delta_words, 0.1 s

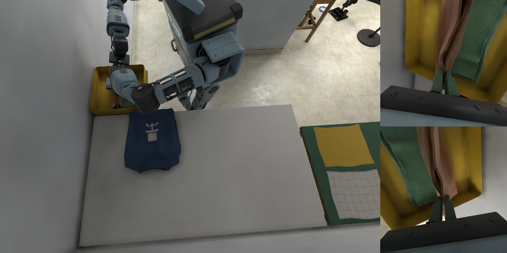R -446 982 761, -37 93 -3, -93 -37 -7, 7. L -435 983 580, -36 93 -2, 93 36 6, 7. Base. Camera 1114, 1 94 35, 100 -1 0

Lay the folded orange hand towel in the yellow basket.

R right 13 down 12 away 1 tipright 1 close 1 L right 13 down 12 tipright 1 close 3 B500500500
